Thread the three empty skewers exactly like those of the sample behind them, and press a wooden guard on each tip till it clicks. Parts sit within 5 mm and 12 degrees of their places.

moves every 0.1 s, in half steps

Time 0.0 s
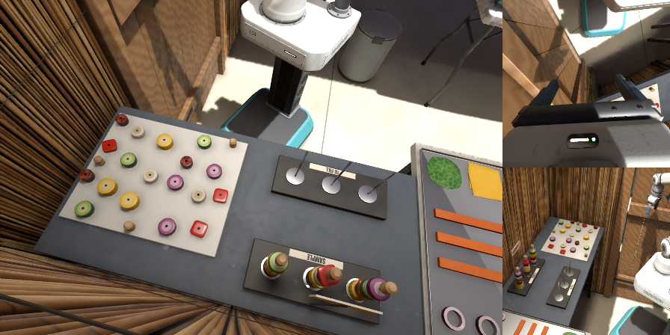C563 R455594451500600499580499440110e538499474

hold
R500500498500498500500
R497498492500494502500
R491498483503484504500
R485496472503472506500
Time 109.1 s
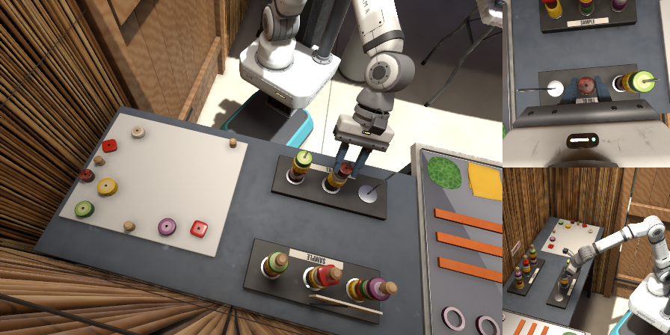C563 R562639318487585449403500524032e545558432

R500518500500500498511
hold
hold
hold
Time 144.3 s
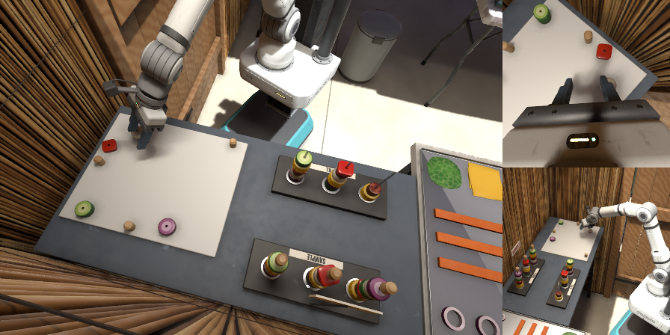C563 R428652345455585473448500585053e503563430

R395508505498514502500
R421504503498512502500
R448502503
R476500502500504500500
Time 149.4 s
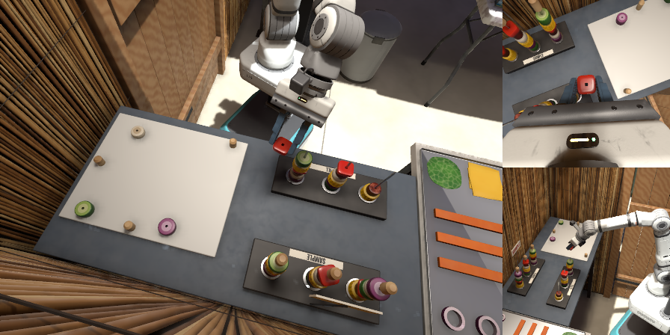C563 R525621323473585454413499549035e534553442

R616488478500484498500
R616496478500486498500
R618500478500486500500
R618504478500486500500
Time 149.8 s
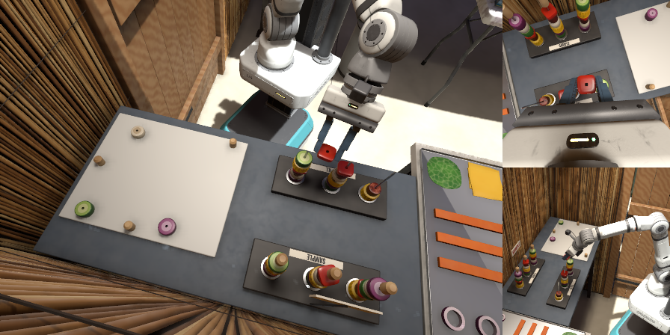C563 R549620319478585452409500541035e540555438

R616508480500484500500
R616510480500484498500
R616512478500484498500
R610512479500484500500
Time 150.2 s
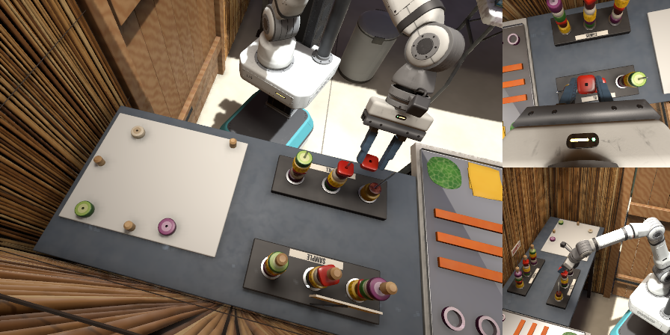C563 R572622315484585450405500530035e548559431

R599510483500486500500
R575508487500490498500
R551504491500492498500
R524502496
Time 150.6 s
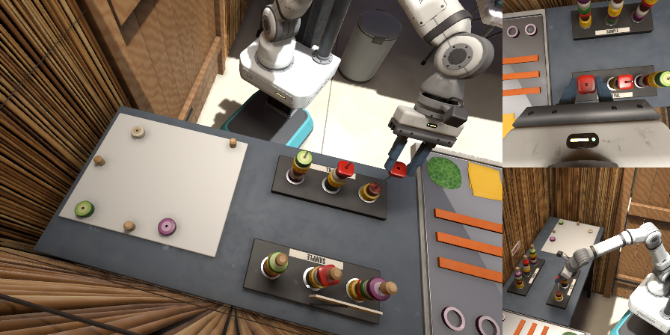C563 R586623312488585449403500524035e554562427

R508500499
hold
hold
hold
R500504500
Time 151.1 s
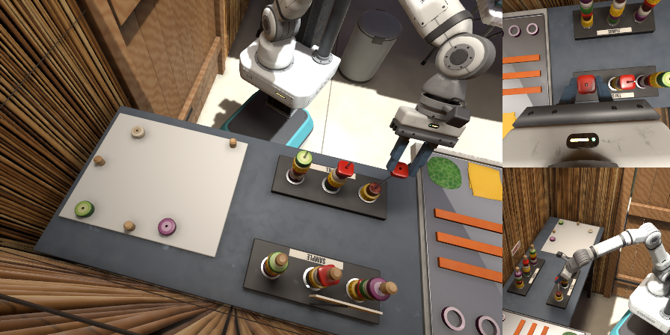C563 R586623312488585449403500523035e554562426

R500510500
R500518500
R500522502
R500532500
